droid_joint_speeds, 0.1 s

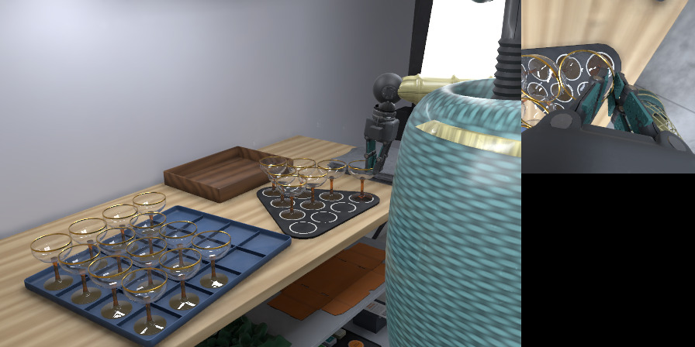R joints 149 87 34 121 -90 -84 -66, 577 -509 118, 14 2 -99, -98 -15 -14, 11. Torso joints 565. Camera -215 770 631, 66 -67 -34, -72 -69 -3

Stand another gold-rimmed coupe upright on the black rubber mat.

[-0.01, -0.01, -0.01, 0.00, -0.01, 0.02, 0.00, 1.00, 0.000]
